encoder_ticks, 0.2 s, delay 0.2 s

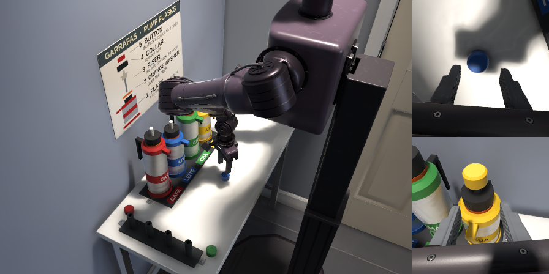R joints 2 71 -68 117 36 -18 50, 423 -232 224, 84 24 -49, 28 -96 0, 50. L joints 65 -4 -127 81 -52 -19 -127, 287 -42 70, 0 1 -100, 83 -56 -1, 50. Torso joints 938. Base. Camera -117 863 1111, 35 -65 -67, -88 -47 0
2067,2852,1271,3374,2459,1839,2619,50,2793,1998,602,2970,1452,1831,601,50,938,0,0,2048

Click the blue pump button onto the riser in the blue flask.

2067,2850,1270,3372,2459,1840,2619,50,2768,1998,598,2949,1466,1819,584,50,939,0,0,2048
